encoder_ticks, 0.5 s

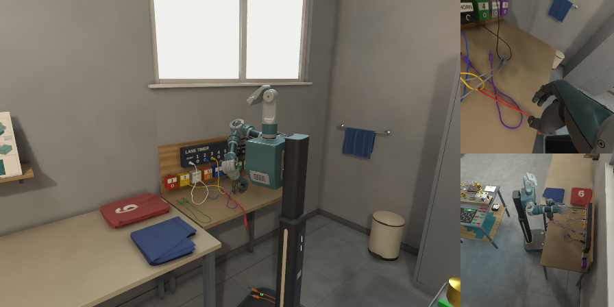R joints 100 12 -122 132 -86 94 47, 297 -79 905, 21 -2 -98, -27 -96 -3, 29, tips 15 25 124, 24 69 125, 6 69 125, -10 40 66, -21 39 60. Torso joints 707. Base. Camera -601 1145 1556, 59 -76 -26, -79 -61 0
3185,2183,660,3545,1073,3118,2577,29,15,25,124,24,69,125,6,69,125,-10,40,66,-21,39,60,707,0,0,2048

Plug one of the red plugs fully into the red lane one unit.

3092,2146,630,3564,1024,3125,2637,29,15,25,124,24,69,126,6,69,125,-10,40,66,-21,39,59,704,0,0,2048
